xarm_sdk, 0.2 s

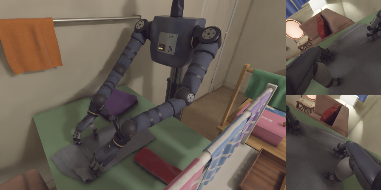R 678 -69 819, 9 19 -98, 99 -16 6, 60, tips 15 9 124, 21 83 125, 4 85 125, -12 83 122, -27 84 109. L 702 88 820, 3 -22 -98, -99 15 -6, 60, tips 15 -8 124, 21 -83 125, 4 -83 125, -13 -84 121, -28 -86 110. Base. Camera 905 490 1441, -65 -55 -53, -66 75 3
right.set_servo_cartesian([677.9, -68.7, 818.8, 176.5, -11.9, 81.7])
right.set_gripper_position(528)
right.move_thumb(15.0, 9.3, 124.4)
right.move_index(21.1, 83.0, 125.3)
right.move_middle(3.7, 85.0, 125.1)
right.move_ring(-12.2, 83.3, 121.6)
right.move_little(-27.2, 84.3, 109.4)
left.set_servo_cartesian([702.0, 88.4, 819.6, -176.5, -12.1, -99.6])
left.set_gripper_position(531)
left.move_thumb(15.0, -8.0, 124.1)
left.move_index(21.0, -83.0, 125.3)
left.move_middle(4.0, -82.9, 125.0)
left.move_ring(-12.6, -83.7, 121.4)
left.move_little(-28.0, -85.9, 109.5)
base.move(0.0, 0.0, 0.0)

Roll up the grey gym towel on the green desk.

right.set_servo_cartesian([678.6, -67.9, 817.6, 176.4, -11.9, 81.8])
right.set_gripper_position(584)
right.move_thumb(14.2, 3.5, 124.3)
right.move_index(21.1, 84.1, 125.3)
right.move_middle(3.7, 84.0, 125.1)
right.move_ring(-12.2, 84.1, 121.6)
right.move_little(-27.4, 86.4, 109.5)
left.set_servo_cartesian([702.3, 88.5, 818.8, -176.5, -12.1, -99.6])
left.set_gripper_position(559)
left.move_thumb(15.0, -6.0, 124.1)
left.move_index(21.0, -83.6, 125.3)
left.move_middle(4.1, -83.9, 125.2)
left.move_ring(-12.5, -84.0, 121.4)
left.move_little(-28.0, -85.9, 109.6)
